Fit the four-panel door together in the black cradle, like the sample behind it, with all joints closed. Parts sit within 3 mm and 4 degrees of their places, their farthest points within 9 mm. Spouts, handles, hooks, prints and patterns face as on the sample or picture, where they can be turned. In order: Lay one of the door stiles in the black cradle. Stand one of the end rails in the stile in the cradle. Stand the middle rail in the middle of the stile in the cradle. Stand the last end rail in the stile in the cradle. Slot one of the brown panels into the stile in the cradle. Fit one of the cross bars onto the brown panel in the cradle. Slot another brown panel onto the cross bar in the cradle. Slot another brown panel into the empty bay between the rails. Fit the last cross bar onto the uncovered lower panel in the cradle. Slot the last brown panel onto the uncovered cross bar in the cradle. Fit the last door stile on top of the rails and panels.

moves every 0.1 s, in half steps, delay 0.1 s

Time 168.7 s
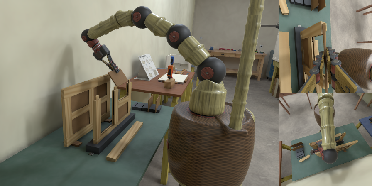C516 R463564597564577500574439473005e505482541

R503498497
R503500493
R502502490
R501504487
R502506490
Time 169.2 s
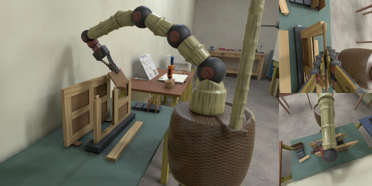C516 R463565596564577501574439473005e505482540

R502508495
R503508497
R503508497
R503508497
R503508497
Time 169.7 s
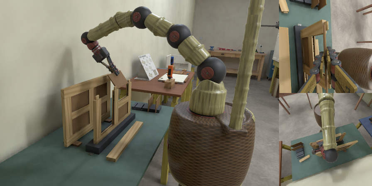C516 R463567595564577500574438474005e504483540

R503494497
R502494496
hold
hold
hold
